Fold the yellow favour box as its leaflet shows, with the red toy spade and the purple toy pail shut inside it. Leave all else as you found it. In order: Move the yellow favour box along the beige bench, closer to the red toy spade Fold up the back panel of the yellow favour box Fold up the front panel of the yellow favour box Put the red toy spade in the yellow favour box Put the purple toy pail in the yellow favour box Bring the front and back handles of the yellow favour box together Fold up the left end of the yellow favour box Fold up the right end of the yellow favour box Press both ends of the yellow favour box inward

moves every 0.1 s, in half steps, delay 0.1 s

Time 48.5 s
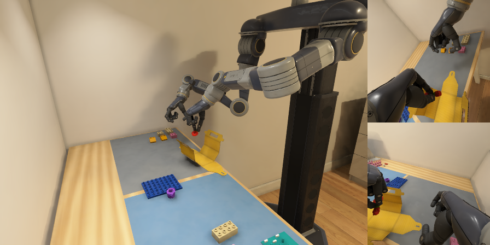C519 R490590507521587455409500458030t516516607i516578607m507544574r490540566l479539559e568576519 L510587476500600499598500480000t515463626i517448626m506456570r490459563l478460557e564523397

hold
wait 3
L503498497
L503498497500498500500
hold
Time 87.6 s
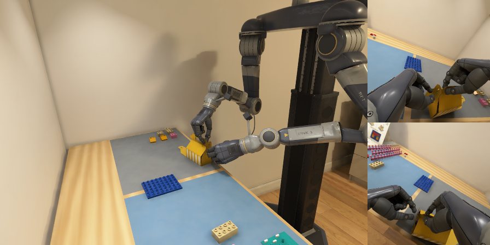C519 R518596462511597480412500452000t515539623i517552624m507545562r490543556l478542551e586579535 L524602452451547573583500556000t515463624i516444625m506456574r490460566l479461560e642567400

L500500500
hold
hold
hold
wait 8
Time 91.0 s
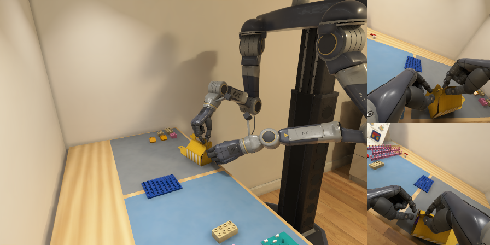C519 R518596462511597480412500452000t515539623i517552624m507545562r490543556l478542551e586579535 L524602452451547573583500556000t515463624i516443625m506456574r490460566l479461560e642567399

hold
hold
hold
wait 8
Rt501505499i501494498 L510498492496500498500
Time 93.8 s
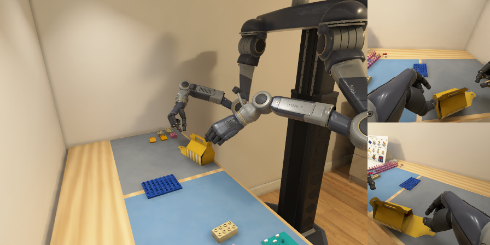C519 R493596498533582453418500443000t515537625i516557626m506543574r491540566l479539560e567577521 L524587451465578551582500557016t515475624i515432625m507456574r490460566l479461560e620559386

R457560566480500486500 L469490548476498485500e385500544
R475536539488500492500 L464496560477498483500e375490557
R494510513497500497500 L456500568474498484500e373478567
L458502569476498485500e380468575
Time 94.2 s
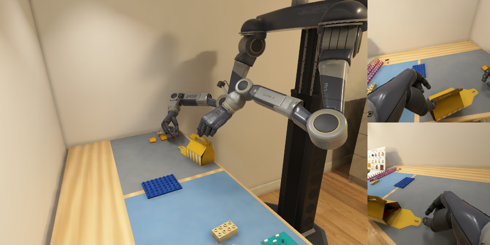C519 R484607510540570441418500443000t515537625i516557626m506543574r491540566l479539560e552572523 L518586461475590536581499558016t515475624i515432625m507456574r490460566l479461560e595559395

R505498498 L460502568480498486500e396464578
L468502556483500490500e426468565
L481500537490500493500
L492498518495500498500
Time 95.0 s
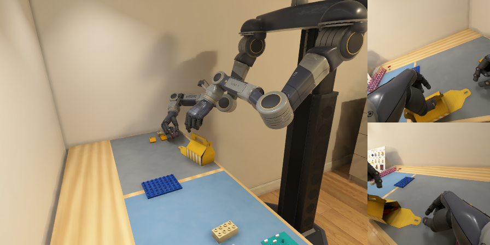C519 R484607510541570442418500443000t515537625i516557626m506543574r491540566l479539560e552572523 L508587476487598517581500559016t515475624i515432625m507456574r490460566l479461560e570550414

hold
hold
L503500499
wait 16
R503506497 L504506500502498501500
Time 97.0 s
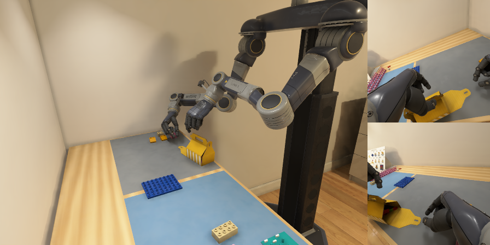C519 R484607510541570442418500443000t515537625i516557626m506543574r491540566l479539560e552572523 L507587477487598518581500559016t515475624i515432625m507456574r490460566l479461560e570551414

R507514494499500502500 L507514499
R508518493499498502500 L507520499
R507516494 L504524500
R504510495 L504528500
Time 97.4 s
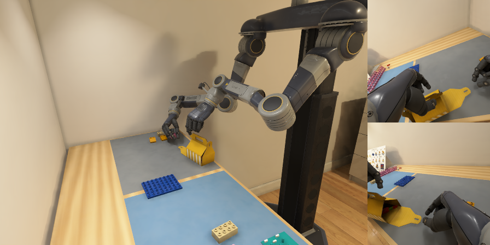C519 R485611509541570442418500442000t515537625i516557626m506543574r491540566l479539560e553572523 L508591477487597518580500560016t515475624i515432625m507456574r490460566l479461560e572552414

L504530500
L503518499
hold
hold
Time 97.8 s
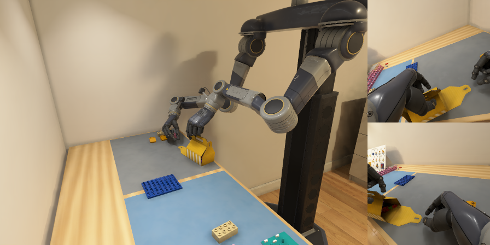C519 R485612509541570442418500442000t515537625i516557626m506543574r491540566l479539560e553573523 L508596477486597518580500560016t515475624i515432625m507456574r490460566l479461560e574554414

Lt500496500i500503500
Lt500489500i501510500
Li501511500
Lt500497499i500503499m500500499l500500499
Lt500500501i500502500m500501500
Lt500501500i500501500
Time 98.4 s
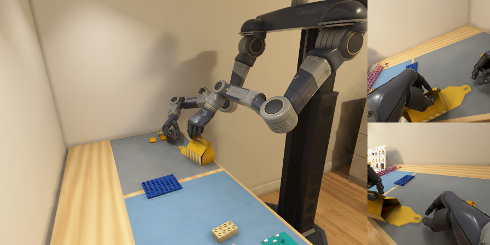C519 R485612509541570442418500442000t515537625i516557626m506543574r491540566l479539560e553573523 L508596477487597518580500560002t515465624i516441625m507456574r490460566l479461560e574554414

Lt501495499i501506499m500500499r500500499
Lt500497500i500502500m499500500r500500501l501500500
Lt500498500i500501500r501500500
Lt500495499i500503499m500500498r500500499l501500499
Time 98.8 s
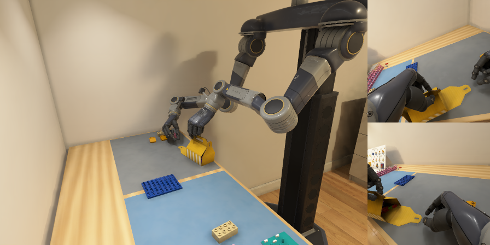C519 R485612509541570442418500442000t515537625i516557626m506543574r491540566l479539560e553573523 L508596477487597518580500560000t516464624i516444624m506456574r490460565l478461559e574554414

Lt499500500i500499500m500500501r500499500l500500501
Lt500496499i500503499m500500499r500500499l500500499
Lt500493498i501507498m500500497r500500497l500500498
Lt501491497i501509497m500500497
Lm500500497r500500497l501499497
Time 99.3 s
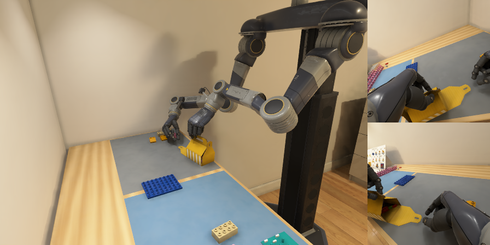C519 R485612509541570442418500442000t515537625i516557626m506543574r491540566l479539560e553573523 L508596477487597518580500560000t515461623i516445624m506457573r490460565l479461558e574554414

Li501506498m500500497r500500497
Lt501494498i501505498l501499498
Lt501495499m500500497r500500497l500500498
R503500499 Lt500496499i500504499m500500497l500500498
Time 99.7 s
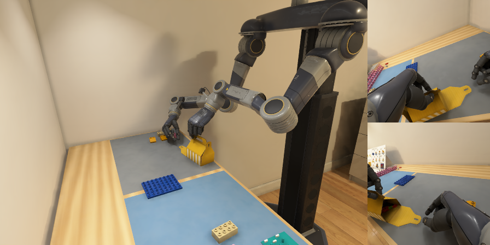C519 R485612509541570442418500442000t515537625i516557626m506543574r491540566l479539560e553573523 L508596477487597518580500560000t515460623i517446624m506456568r490460561l479460555e574554414

R504506495 Lt500497499i500503499m500500497r500499497l500500498
R507508494 Lm500500497l500499498
R506504496 Lm500499498
L503492499i500503499r499498500
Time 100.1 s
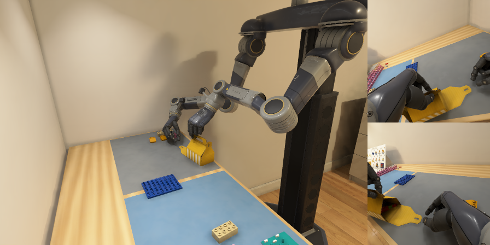C519 R486613508541570442418500442000t515537625i516557626m506543574r491540566l479539560e554573523 L508596477487597518580500560000t515461623i516446624m506456565r490459558l479460552e574554414

L503474499e488486497
L503456499m500500501l500500501
L501450498i500502499r500500501
R506498492 L502458501
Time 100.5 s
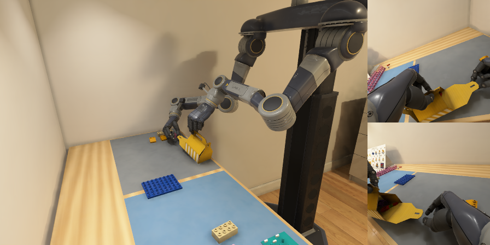C519 R486613508541570442418500442000t515537625i516557626m506543574r491540566l479539560e554573523 L508589477486597518580500560000t515461623i516446624m506455565r490457558l478459552e572552414

R517496477 L503478499
R527494466 L503496499
R527490464 L503508497t500498500m500500501
R522486471 L503516499
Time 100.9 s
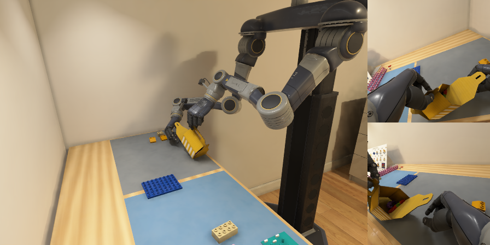C519 R489612503541571442418500442000t515537625i516557626m506543574r491540566l479539560e559575522 L508586477486597518580500560000t515460623i516445624m506455565r490458559l478459553e570551414

R515486482 L503524499
R509488491498500499500 L502530501t501497499
R506488492493500497500 L501532498e507506499
R509486489488500492500 L503528499e505504498
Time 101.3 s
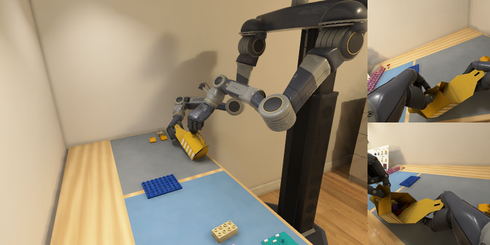C519 R492610500541570442418500442000t515537625i516557626m506543574r491540566l479539560e563576522 L508591477487597518580500560000t515461624i516446624m506455566r490458559l478459553e572553414

R516480479485500489500 L503520499
R522478471483498488500 L503512499t499498499
R526482468483498488500 L503508497
R524488467485500489500
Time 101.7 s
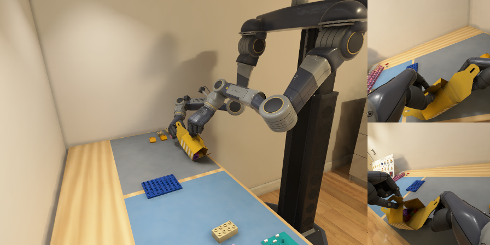C519 R496605495547559434419500442000t515537625i516557626m506543574r491540566l479539560e564576521 L508595477486597518580500560000t516461624i516445624m506455566r490458559l478459553e573553414

R524488467486500492500i500499499
R521490474488500492500 L502498501
R517494482490500493500 Lt501497499
R514496484494500495500
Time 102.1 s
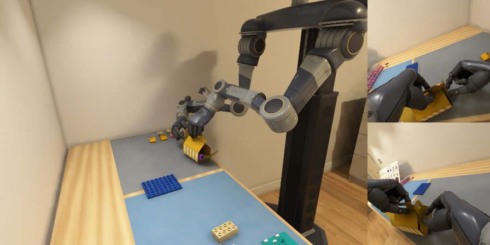C519 R500603489550550429419500442000t515537625i516556625m506543574r491540566l479539560e568577521 L508596476487597518580500560000t515461623i516445624m506455566r490458559l478459553e573554414

R511496485
R510494487 L502500501
R509494491
R505496494t501500499 L502502501503500499500
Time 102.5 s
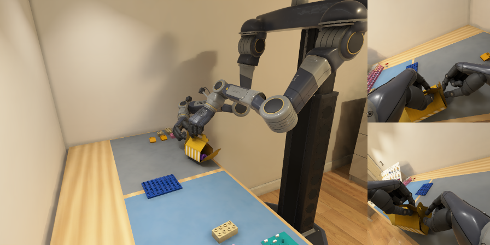C519 R502602486551547428419500442000t514537625i516556625m506543574r491540566l479539560e571577522 L508596477487597518580500560000t515461623i516445624m506455566r490458559l478459553e573554414

R505498494 L500504500504500495500
L501504498
R505498498i500501501 L504504502495500506500t502497500
L507502503493500510500
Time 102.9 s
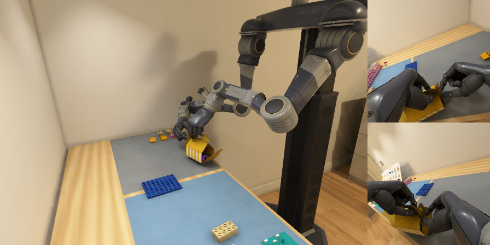C519 R502602485551547428418500442000t514537624i516557625m506543574r491540566l479539560e571578522 L508596476488597519580498560000t515461623i516445624m506455566r490458559l478459553e574554414

Rt502499501 L504498502498500504500
R502500501 L500496500503500497500
R498500504
R496500505
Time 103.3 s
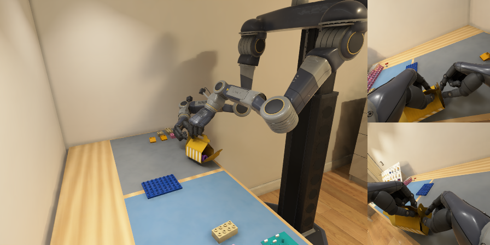C519 R502602485551547428419500442000t516537624i516557626m506543574r491540566l479539560e572578522 L508596477486597519580500560000t516461624i516445624m506455566r490458559l478459553e574554414

R498500504 Li500503500
Rt499500500 Lt501497499
hold
Lt501496499i501504499
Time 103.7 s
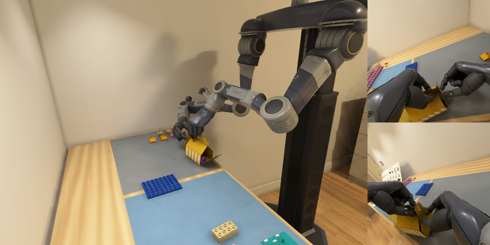C519 R502602486551547428419500442000t516536625i516557626m506543574r491540566l479539560e571577522 L508596477486597519580500560000t516460624i516445625m506455566r490458559l478459553e574554414

hold
Li501504499
hold
R498498504
R497500507 L502500501498500499500
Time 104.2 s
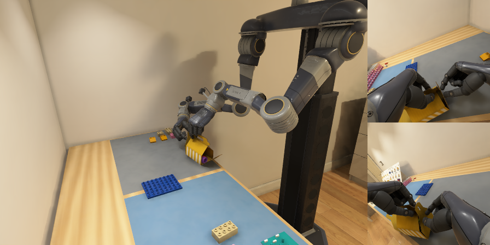C519 R502602486551547428419500442000t515536625i516557626m506543574r491540566l479539560e571577522 L508596477486597519580500560000t516460624i517446625m506455566r490458559l478459553e574554414

R497500507 L499504502497500497500
R498500504 L498506504495500496500
R497500501 L498506504493500497500
R497502503 L498506505493500497500
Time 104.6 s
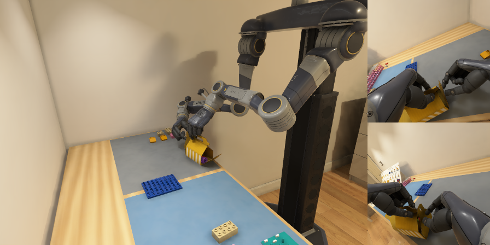C519 R500603487551547428418500442000t515536625i516557626m506543574r491540566l479539560e569577521 L508597477489598516580500560000t516460624i517446625m506455566r490458559l478459553e573554416

L498506505495500496500
R499500502 L498504504495500496500
L500502500
R500498500 L499500497
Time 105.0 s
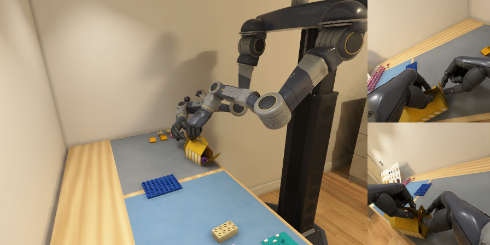C519 R500603488551547428419500442000t515536625i516557626m506543574r491540566l479539560e568577521 L507599478491599512580500560000t516460624i517446625m506455566r490458559l478459553e570552419

L497500497
L497500497
hold
hold
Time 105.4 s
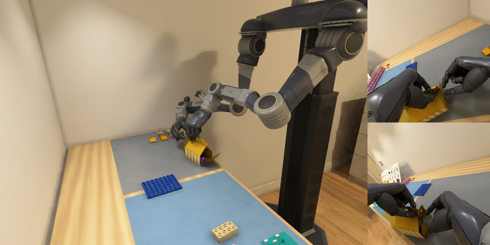C519 R499603488551547428419500442000t515536625i516557626m506543574r491540566l479539560e567577521 L506599478492599512580500560000t516460624i517446625m506455566r490458559l478459553e570552419

hold
hold
hold
R503498497
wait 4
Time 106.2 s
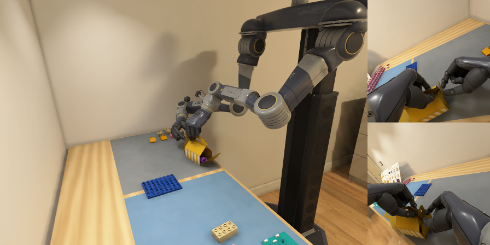C519 R499603488551547428419500442000t515536625i516557626m506543574r491540566l479539560e568577521 L506599478492599512580500560000t516460624i517446625m506455566r490458559l478459553e570552419

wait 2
R504498495499498502500
R504496491
R506496492500498500500 L501498498501500498500
R507496494 L499498497504500495500
R507496494i500499499 L498500495505500494500
